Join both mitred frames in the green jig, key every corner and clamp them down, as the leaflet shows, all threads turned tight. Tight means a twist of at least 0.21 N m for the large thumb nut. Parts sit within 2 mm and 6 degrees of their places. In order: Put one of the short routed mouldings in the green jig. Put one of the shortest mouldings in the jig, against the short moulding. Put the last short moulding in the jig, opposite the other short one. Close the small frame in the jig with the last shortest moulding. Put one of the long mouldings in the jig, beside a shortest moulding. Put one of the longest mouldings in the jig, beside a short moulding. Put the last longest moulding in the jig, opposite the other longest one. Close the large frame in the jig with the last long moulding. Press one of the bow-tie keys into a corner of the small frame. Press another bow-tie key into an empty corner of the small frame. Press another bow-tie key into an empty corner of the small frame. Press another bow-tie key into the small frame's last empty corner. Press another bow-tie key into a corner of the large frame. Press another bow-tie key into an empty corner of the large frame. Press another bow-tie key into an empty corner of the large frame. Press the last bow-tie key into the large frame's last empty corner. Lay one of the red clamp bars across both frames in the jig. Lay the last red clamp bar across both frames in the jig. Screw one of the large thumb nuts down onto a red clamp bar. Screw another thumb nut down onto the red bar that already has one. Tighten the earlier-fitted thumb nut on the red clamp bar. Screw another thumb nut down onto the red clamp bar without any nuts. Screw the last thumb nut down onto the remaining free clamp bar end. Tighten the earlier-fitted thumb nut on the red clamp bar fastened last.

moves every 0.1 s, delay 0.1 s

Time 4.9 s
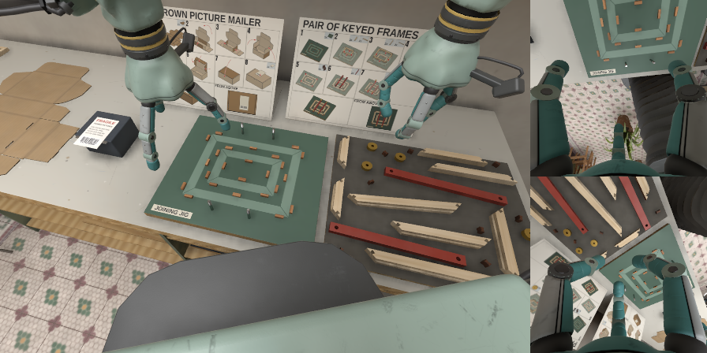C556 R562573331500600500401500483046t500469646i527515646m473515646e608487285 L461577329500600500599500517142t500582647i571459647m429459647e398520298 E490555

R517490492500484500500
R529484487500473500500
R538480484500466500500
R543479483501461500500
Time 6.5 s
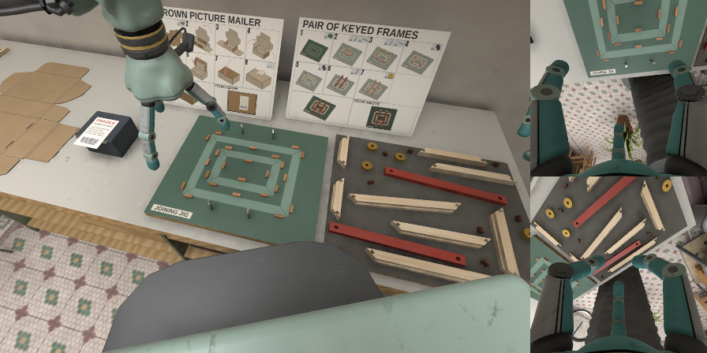C556 R614574312499600500525500403046t500469646i527515646m473515646e634505244 L461577329500600500599500517142t500582647i571459647m429459647e398520298 E490555

R538553484500464499500
R536555485500466499500
R535557486500467499500
R534557486501468499500
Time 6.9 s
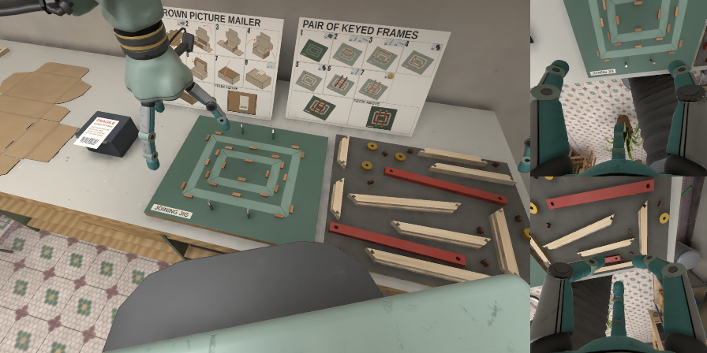C556 R627592308499600500562500422046t500469646i527515646m473515646e637511241 L461577329500600500599500517142t500582647i571459647m429459647e397520298 E490555

R534557486501468499500
R532555487501470499500
R529553488500473499500
R523549490500478499500
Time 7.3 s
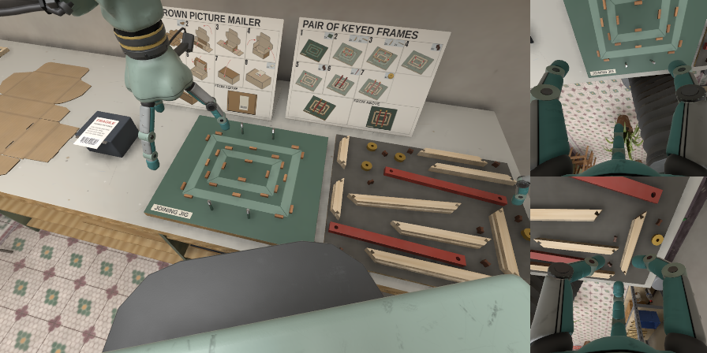C556 R639612303500600500586500449046t500469646i527515646m473515646e639518243 L461577329500600500599500517142t500582647i571459647m429459647e397520298 E490555

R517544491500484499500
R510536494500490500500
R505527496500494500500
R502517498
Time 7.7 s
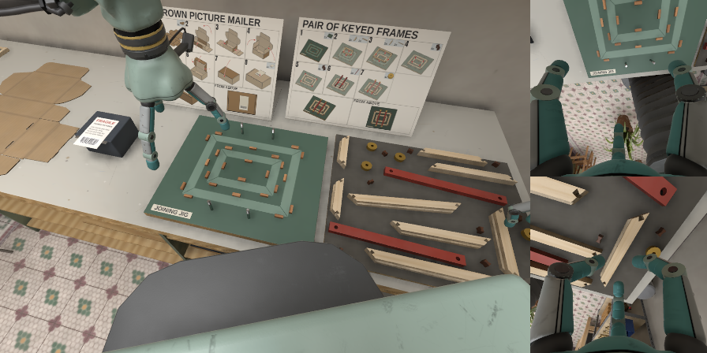C556 R645628301500600500594500466046t500469646i527515646m473515646e641524246 L461577329500600500599500517142t500582647i571459647m429459647e397520298 E490555

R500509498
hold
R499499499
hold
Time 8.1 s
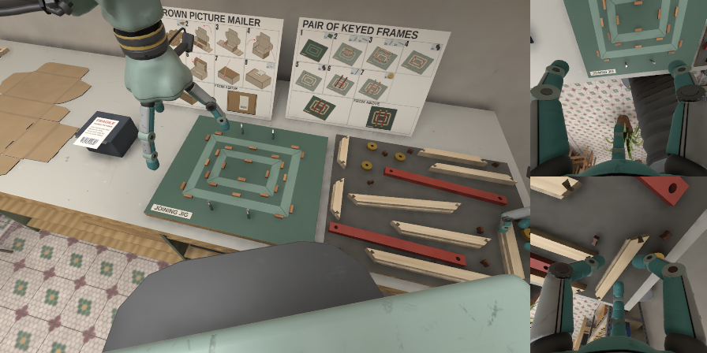C556 R645631301500600500595500468046t500469646i527515646m473515646e641526247 L461577329500600500599500517142t500582647i571459647m429459647e397520298 E490555

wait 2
R500503489
R501507479
R501513472e500499491
R501515474
